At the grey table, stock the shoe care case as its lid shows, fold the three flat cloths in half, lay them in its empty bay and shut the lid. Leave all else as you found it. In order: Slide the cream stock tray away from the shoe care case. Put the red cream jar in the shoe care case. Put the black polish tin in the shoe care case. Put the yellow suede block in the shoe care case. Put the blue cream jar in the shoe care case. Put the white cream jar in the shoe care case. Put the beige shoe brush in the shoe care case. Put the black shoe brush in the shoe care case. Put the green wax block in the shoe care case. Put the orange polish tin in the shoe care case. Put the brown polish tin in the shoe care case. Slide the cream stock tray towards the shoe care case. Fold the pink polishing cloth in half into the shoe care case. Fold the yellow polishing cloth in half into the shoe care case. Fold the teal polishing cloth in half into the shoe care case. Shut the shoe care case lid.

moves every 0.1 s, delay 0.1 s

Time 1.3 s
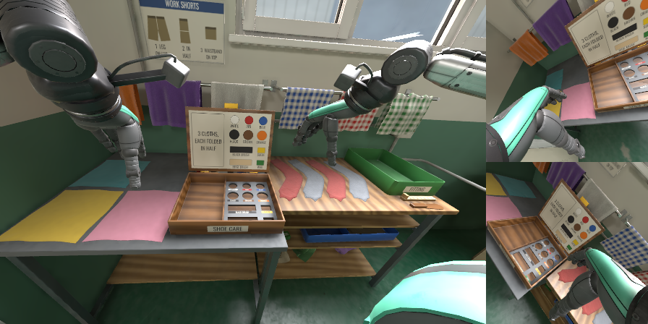C530 R548544345500600499457501590096t515488623i521606624m504606625r487607622l472604602e618515266 L449544319500600501544500410096t515512623i521394624m504394625r487393622l472396602e397521245 E474522

hold
B502501497
B506505489
B512509477
B518514465
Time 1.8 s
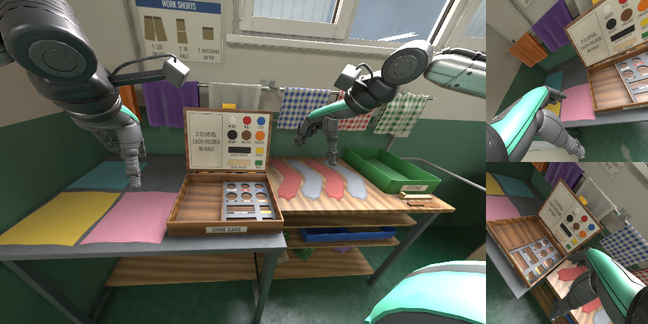C530 R548544345500600499457501590096t515488623i521606624m504606625r487607622l472604602e617516267 L449544319500600501544501410096t515512623i521394624m504394625r487393622l472396602e396521244 E474522

B523517454
B528521445
B533524437
B537526431
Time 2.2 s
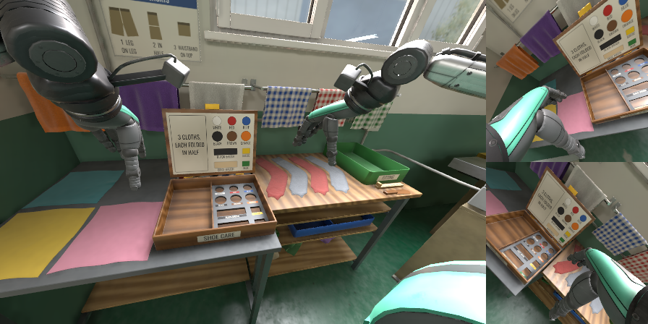C530 R548543345500600499457501590096t515488623i521606624m504606625r487607622l472604602e618516268 L449544319500600501544501410096t515512623i521394624m504394625r487393622l472396602e398521242 E474522

B539527425
B541528422
B542529420
B542529420
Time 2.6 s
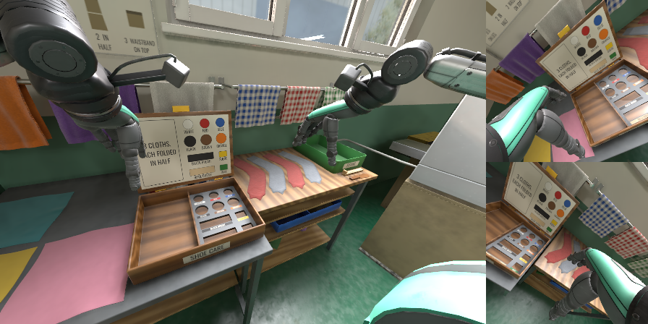C530 R548543345500600499457501590096t515488623i521606624m504606625r487607622l472604602e619516268 L449544319500600501544501410096t515512623i521394624m504394625r487393622l472396602e398521241 E474522

B541529422
B539528426
B536525432
R501500500 B532522439
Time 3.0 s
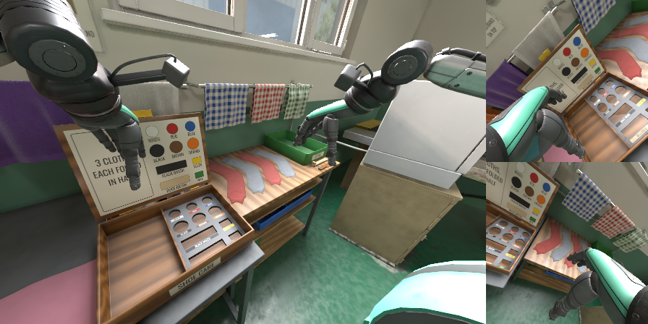C530 R548543345500600499457501590096t515488623i521606624m504606625r487607622l472604602e619516268 L450544319500600500544500410096t515512623i521394624m504394625r487393622l472396602e398521241 E474522

B527520447
B522517457
B516512468
B510508479
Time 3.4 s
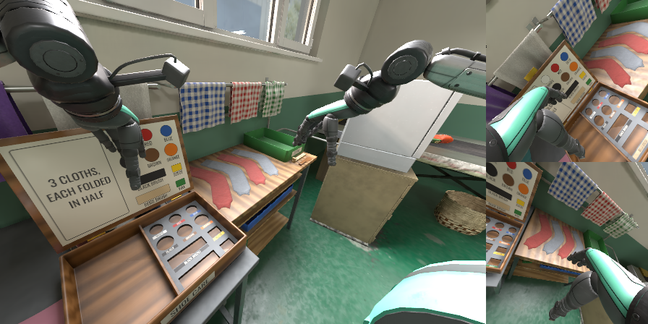C530 R548544345500600499457501590096t515488623i521606624m504606625r487607622l472604602e618515266 L450544319500600500544500410096t515512623i521394624m504394625r487393622l472396602e398521243 E474522

hold
hold
hold
hold
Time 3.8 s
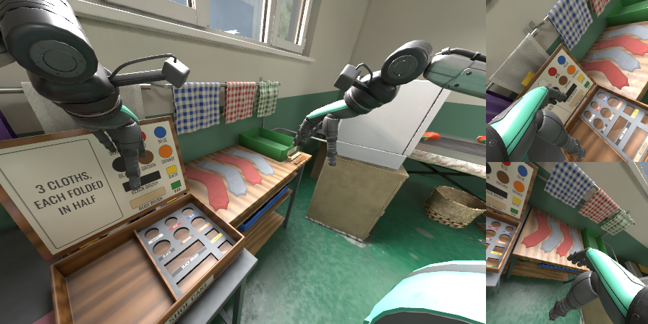C530 R548544345500600499457501590096t515488623i521606624m504606625r487607622l472604602e618516266 L449544319500600500544500410096t515512623i521394624m504394625r487393622l472396602e396521245 E474522

hold
hold
hold
hold
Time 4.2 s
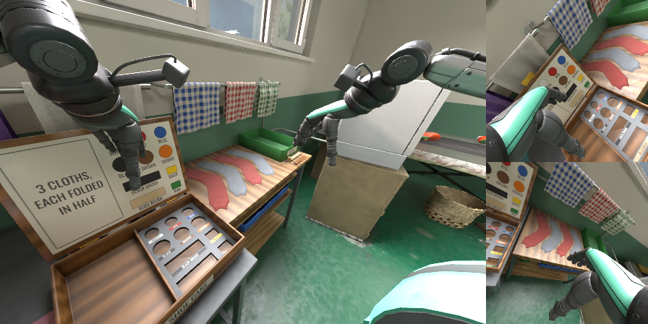C530 R548544345500600499457501590096t515488623i521606624m504606625r487607622l472604602e618515266 L449544319500600500544500410096t515512623i521394624m504394625r487393622l472396602e397521245 E474522

hold
E506502
E527507
E560515
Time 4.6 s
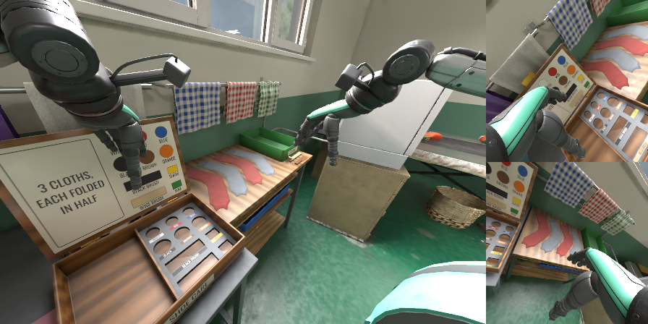C530 R549543345500600499458501591096t515488623i521606624m504606625r487607622l472604602e618515264 L451544319500600501543501410096t515512623i521394624m504394625r487393622l472396602e397520246 E475523

E594524
E621530
E634534
E631533
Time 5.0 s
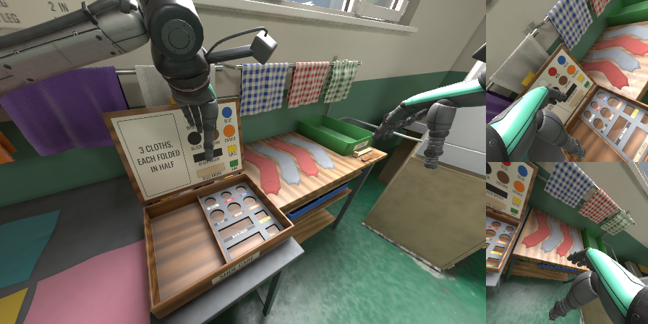C537 R590541318500600499495501600096t515488623i521606624m504606625r487607622l472604602e623513218 L489542332500600501506500400096t515512623i521394624m504394625r487393622l472396602e412518284 E497528

E613528
E581520
hold
hold
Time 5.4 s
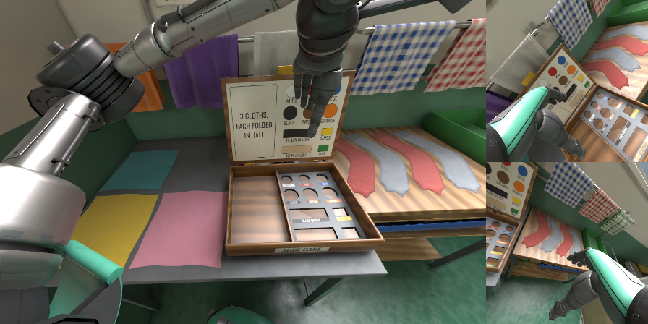C542 R621539270499600499540501592096t515488623i521606624m504606625r487607622l472604602e607511165 L536539327500600500461500408096t515512623i521394624m504394625r487393622l472396602e446516318 E523535

hold
hold
hold
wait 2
L490500500501502500500i500501500m500501500r500501500
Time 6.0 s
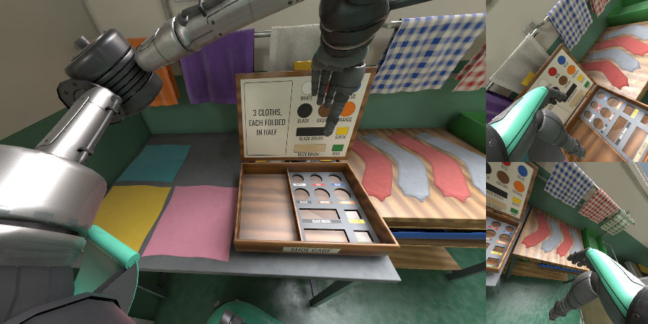C543 R622539265499600499543501590096t515488623i521606624m504606625r487607622l472604602e604511161 L540539325500600500457500410096t515512623i521394624m504394625r487393622l472396602e450516321 E526535

L478501501501505500500t500498501i500502501m500502500r500502500l500502501
L464502503502507500500t500491502i500505501m500503500r500502500
L456503505502509501500t500498501i500502501r500502500l500501501
L453505505502510501500t500494501i500504501m500502500r500502500l500501501
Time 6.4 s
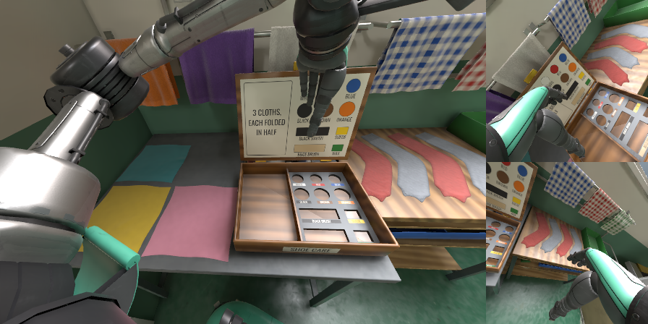C543 R622539265499600499543501590096t515488623i521606624m504606625r487607622l472604602e604511161 L532540326500600502452502412096t515510624i521397625m504396625r488395622l472397603e440518321 E526535

L455506505503511501500t499500500i500501500m500503500r500502500l501500500e446514487
L457508506503511501500t500497501i500503501m500501500r500503500l500502501e446514482
L459509507502510501500t500489502i500506501m500503500r500504500l500503501e450513478
L460510508502510501500t500499500i500501500m500501500r500503500e453513474
